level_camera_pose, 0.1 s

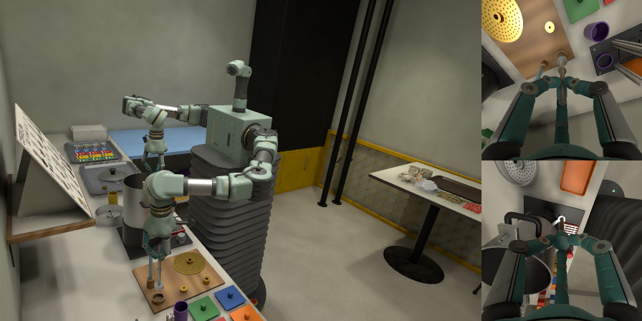R -309 537 1187, 0 100 0, 96 0 28, 22, tips 0 -19 146, 17 10 147, -16 9 146. L -177 619 748, 0 100 0, 65 0 -76, 4, tips 0 11 146, 8 -4 146, -9 -5 146. Base. Camera 1573, 4 35 94, 99 -12 0
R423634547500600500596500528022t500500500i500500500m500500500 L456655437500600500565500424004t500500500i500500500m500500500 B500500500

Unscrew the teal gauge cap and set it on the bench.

R423635547500600500558500581024i500499500m499503502 L456655437500600500565500424000t499487493i486508491m515510490
